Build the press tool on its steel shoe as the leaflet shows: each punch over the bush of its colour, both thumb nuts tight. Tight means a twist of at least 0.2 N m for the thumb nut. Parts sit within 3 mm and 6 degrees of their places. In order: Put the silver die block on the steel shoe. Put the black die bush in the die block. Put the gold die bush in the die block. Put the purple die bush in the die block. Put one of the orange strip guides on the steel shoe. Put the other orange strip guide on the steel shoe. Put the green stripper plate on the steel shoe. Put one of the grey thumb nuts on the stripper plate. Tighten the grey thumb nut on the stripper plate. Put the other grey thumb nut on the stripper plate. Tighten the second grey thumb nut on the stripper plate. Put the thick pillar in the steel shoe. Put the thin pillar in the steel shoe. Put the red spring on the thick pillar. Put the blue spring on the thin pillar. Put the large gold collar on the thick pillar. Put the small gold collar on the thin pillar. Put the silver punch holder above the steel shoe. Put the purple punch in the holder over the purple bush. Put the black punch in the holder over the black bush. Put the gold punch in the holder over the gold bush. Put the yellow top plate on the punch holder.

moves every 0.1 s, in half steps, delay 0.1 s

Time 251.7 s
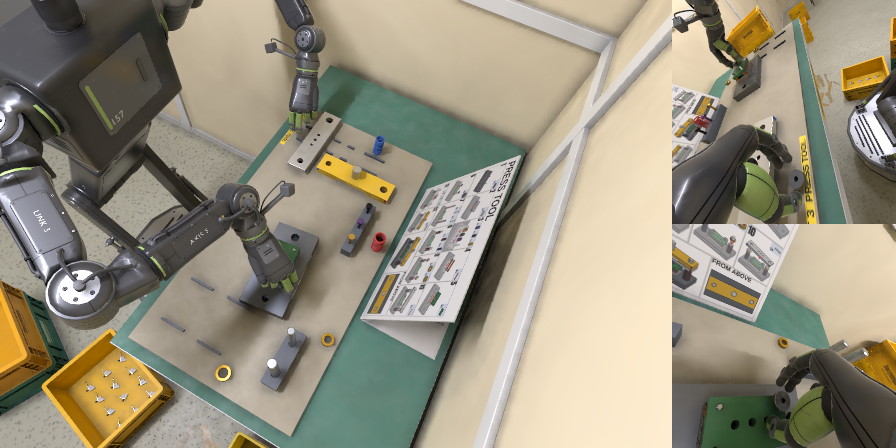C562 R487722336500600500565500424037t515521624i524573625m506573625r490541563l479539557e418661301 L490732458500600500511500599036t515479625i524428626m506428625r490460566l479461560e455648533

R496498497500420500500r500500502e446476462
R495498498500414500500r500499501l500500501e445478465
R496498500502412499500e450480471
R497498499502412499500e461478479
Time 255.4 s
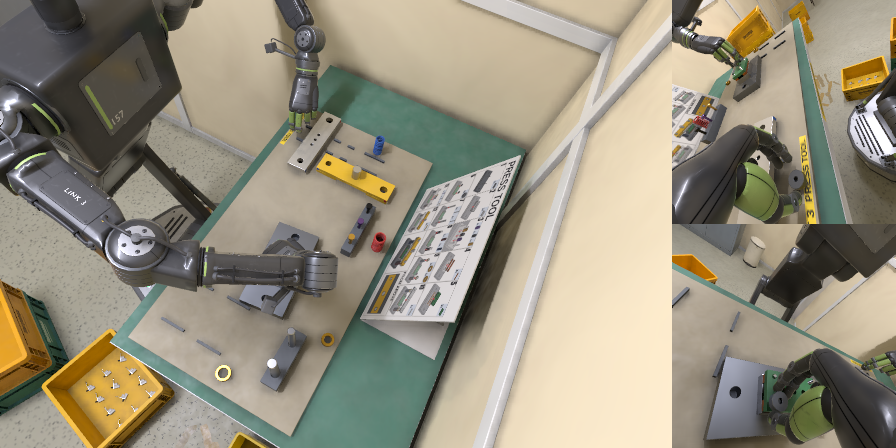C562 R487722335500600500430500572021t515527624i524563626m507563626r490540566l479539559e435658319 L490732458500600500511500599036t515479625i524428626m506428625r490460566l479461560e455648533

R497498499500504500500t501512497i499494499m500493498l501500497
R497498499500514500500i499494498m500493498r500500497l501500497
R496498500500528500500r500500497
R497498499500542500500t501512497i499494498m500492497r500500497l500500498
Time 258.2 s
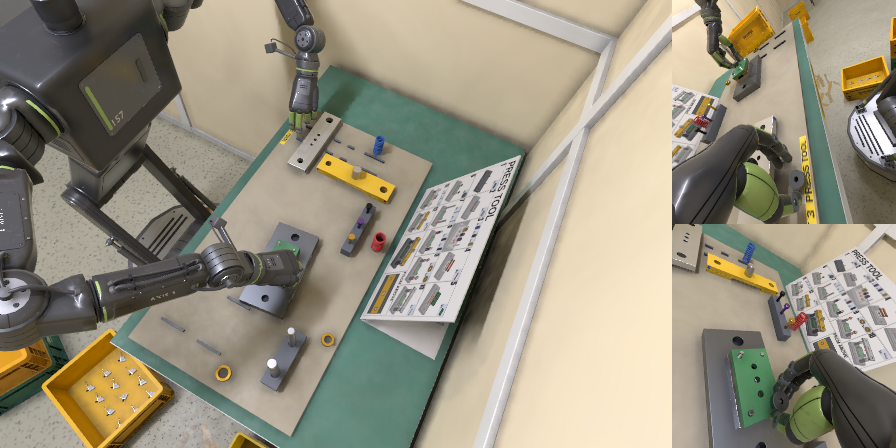C562 R487722335500600500592500539017t514529624i524562625m506561626r490543556l478542551e403646291 L490732458500600500511500599036t515479625i524428626m506428625r490460566l479461560e455648533

R496500502500548500500
R496498502500550500500
R496498502500550500500e517512507
R498498501500550500500
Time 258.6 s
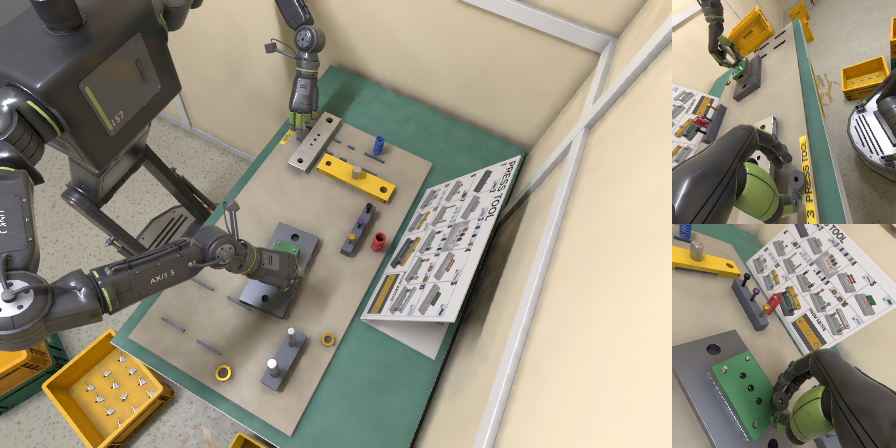C562 R487722335500600500600499503017t514529624i524562625m506562626r490543556l478542551e403648291 L490732458500600500511500599036t515479625i524428626m506428625r490460566l479461560e455648533

R498498501498550501500t505515496m500490496
R498498501498550501500
R498498501498550501500
R498498501498548501500
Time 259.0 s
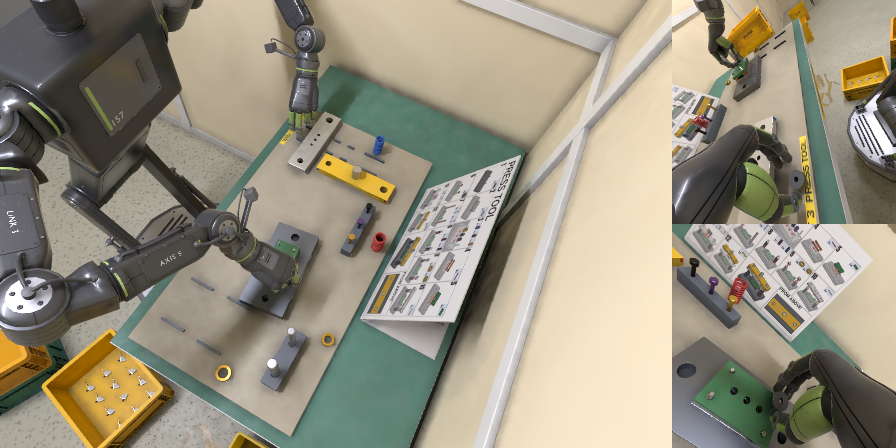C562 R487722335501600500594499466017t515529624i524562625m506561626r490543556l478542551e407651294 L490732458500600500511500599036t515479625i524428626m506428625r490460566l479461560e455649533

R498498501500546500500e536506523
R498498501500540500500
R499498503498530501500
hold
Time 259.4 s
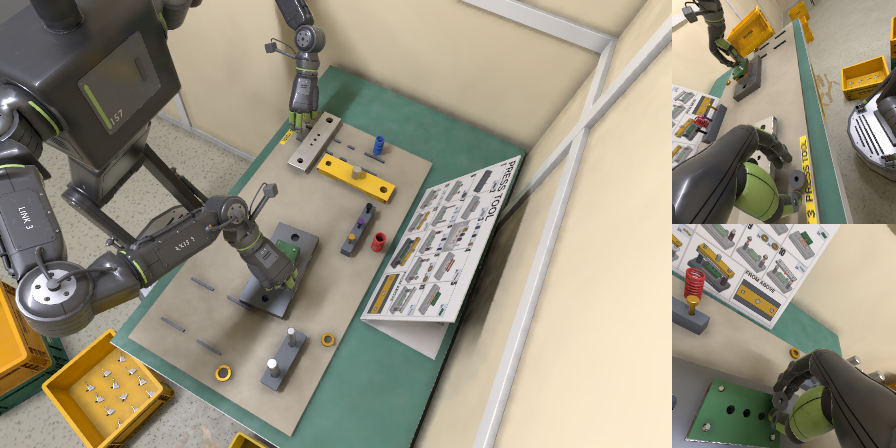C562 R487722335501600500578499438017t516529624i524562625m506561626r490543556l478542551e413652297 L490732458500600500511500599036t515479625i524428626m506428625r490460566l479461560e455648533

R498498501498504501500
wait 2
Rt501508498i499496499m500496498
Rt499500500i500499500m500499500
Rt500498500i500502500m500502500
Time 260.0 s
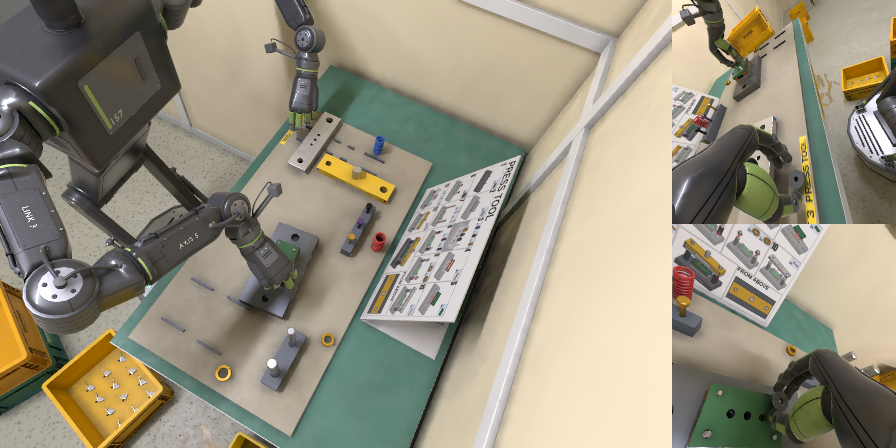C562 R487722335501600499576499435018t515529624i524562625m506561626r490543556l478542551e415653298 L490732458500600500511500599036t515479625i524428626m506428625r490460566l479461560e455648533

Rt501496500i500504500m500504500
Rt501491500i500510500m500512499r500499502l500499501
Rt500493500m500513499r500497503l501498505
Rt500497500m500507499r500499505l500499503
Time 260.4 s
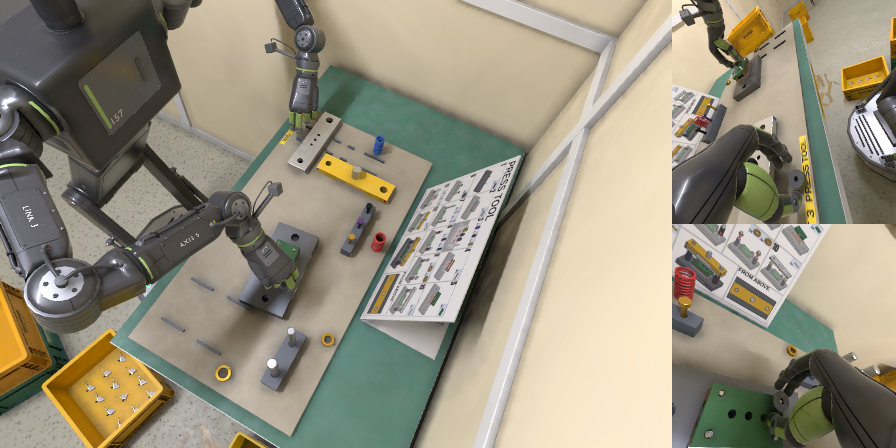C562 R487722336501600499576499435033t516522624i524570625m506570625r490542557l478541552e415653299 L490732458500600500511500599036t515479625i524428626m506428625r490460566l479461560e455648533

Rm500501500r500499503l500499505
R497498499500490500500t500501500r500500502l500499504
R497498499500472500500m500499500r500500502
R497498499500450500500r500500502l501499502
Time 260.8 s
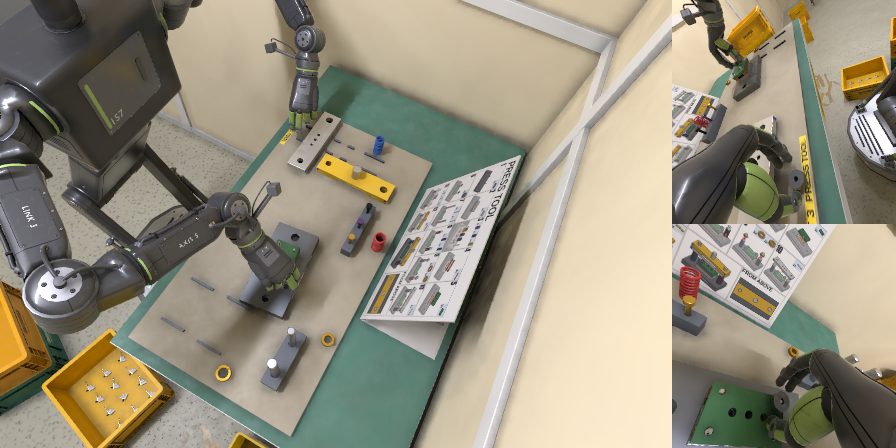C562 R487722336500600499580499440038t515521624i524573625m506574625r490541561l478540558e415653298 L490732458500600500511500599036t515479625i524428626m506428625r490460566l479461560e455648533

R496498500500428500500r500500502e455484473
R496498500500416500500r500500502e453474472
R497498499501414502500r500500502l500500501
R497498499503420501500r500500502e479466490 Le499502498
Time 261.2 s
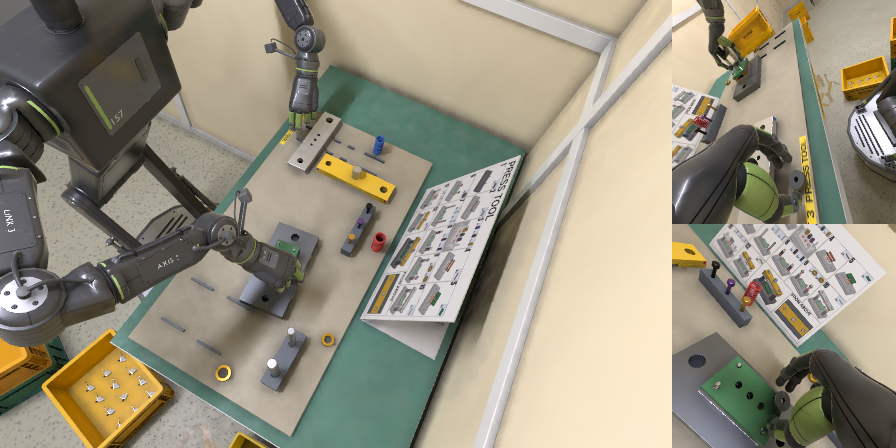C562 R487722336500600499599500490037t515521624i524573625m506573625r490541564l479539559e406649293 L490733458500600500511500599036t515479625i524428626m506428625r490460566l479461560e455648533

R499496498502434499500e495464498
R500496496501446497500r500499501e501472502
R499496498502450499500e504488503
R497498499500450500500e499524498
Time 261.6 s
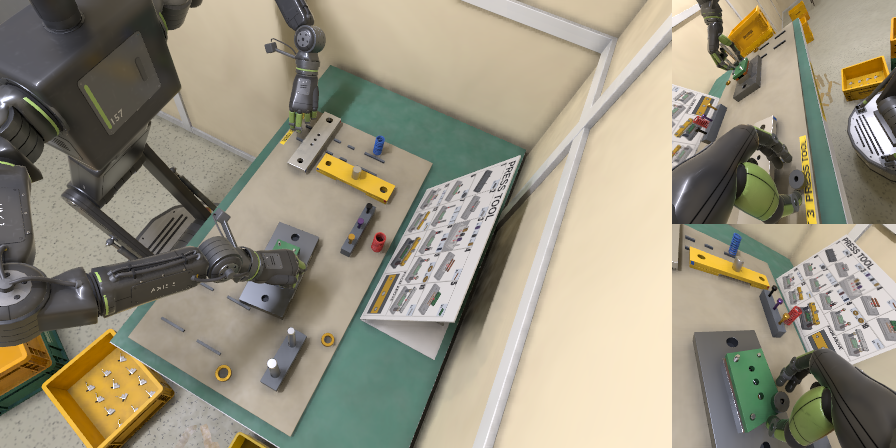C562 R487722336500600500593500537037t515521624i524573625m506573625r490540566l479539560e404643292 L490733458500600500511500599036t515479625i524428626m506428625r490460566l479461560e455648533

R497496499499448498500e496550496
R496498497500446500500e501560502
R496500497500438500500 Le500504500
R499498498500426500500
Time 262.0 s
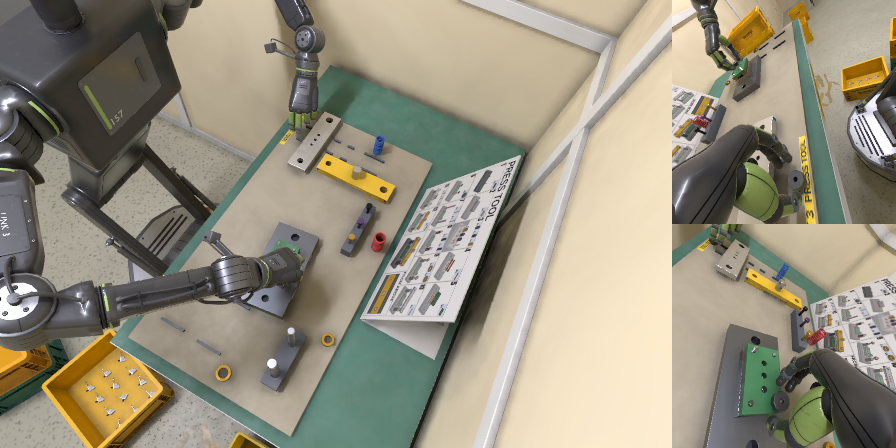C562 R487721335500600499571501571037t515521624i524573625m506573625r490540566l479539560e404651292 L490732458500600500511500599036t515479625i524428626m506428625r490460566l479461560e455648533

R496502502500416500500
R499496503500412500500e562518541
R498498501500410500500e574508550
R497498499500410500500e576504559
